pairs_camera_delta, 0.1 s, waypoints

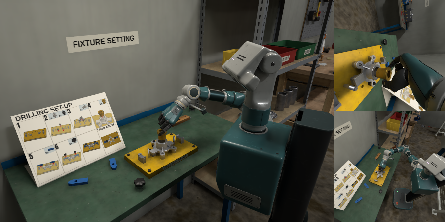R -18 93 1105, -53 68 51, -34 38 -86, 25, tips 16 21 124, 15 76 125, 6 45 63, -10 42 56, -22 42 51. Base. Camera 678, 0 -91 -42

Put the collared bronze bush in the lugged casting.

position x=+0 y=+1 z=+0 grip=-16 thumb thumb_x=+1 thumb_y=+18 thumb_z=-4 index index_x=+2 index_y=-17 index_z=-3 middle middle_x=+0 middle_y=-1 middle_z=+1 ring ring_x=+0 ring_y=+0 ring_z=+0 little little_x=+0 little_y=+0 little_z=+0 | base forward=+0 left=+0 turn_left=+0.0
